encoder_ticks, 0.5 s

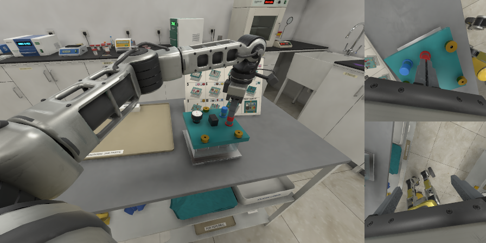R joints 140 57 -101 109 -53 110 -107, 330 -250 359, 0 0 -100, -29 -96 0, 110. L joints 95 15 -88 59 -87 96 -43, 558 94 170, 0 0 -100, -100 -4 0, 2. Torso joints 419. Base. Camera 114 43 454, 68 39 -62, 50 -86 0
3642,2696,899,3286,1440,3302,830,110,3131,2220,1050,2725,1053,3140,1555,2,419,0,0,2048

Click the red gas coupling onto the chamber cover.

3642,2697,899,3287,1440,3302,830,110,3135,2218,1051,2721,1054,3142,1553,6,420,0,0,2048
